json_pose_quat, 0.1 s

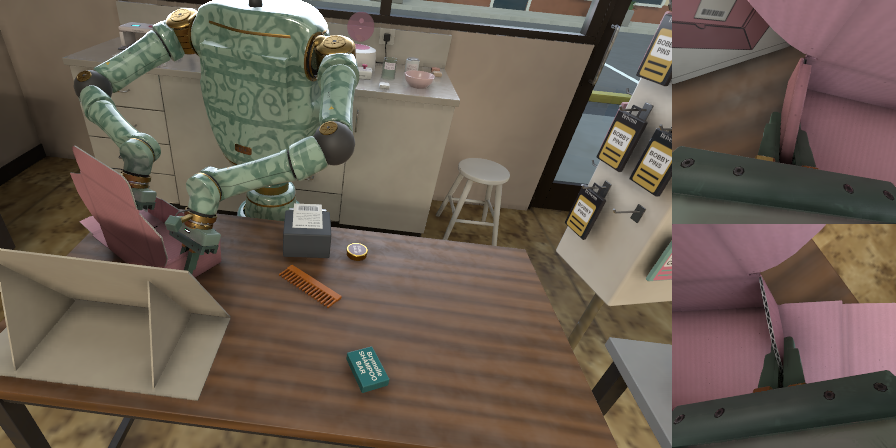R 514 -110 22, 44 -1 -90, -4 -100 -1, 2. L 570 128 27, 43 -8 -90, -21 -98 -1, 10. Base. Camera 1089 694 686, -76 -30 -57, -42 90 8
{"right": {"position": [0.514, -0.110, 0.022], "rotation": [0.001, 0.974, -0.022, 0.226], "gripper": 0.002}, "left": {"position": [0.570, 0.128, 0.027], "rotation": [0.018, 0.968, -0.106, 0.226], "gripper": 0.010}, "base": [0.000, 0.000, 0.000]}

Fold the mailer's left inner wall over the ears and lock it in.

{"right": {"position": [0.515, -0.109, 0.022], "rotation": [0.000, 0.973, -0.020, 0.229], "gripper": 0.000}, "left": {"position": [0.572, 0.129, 0.011], "rotation": [0.013, 0.964, -0.104, 0.243], "gripper": 0.008}}
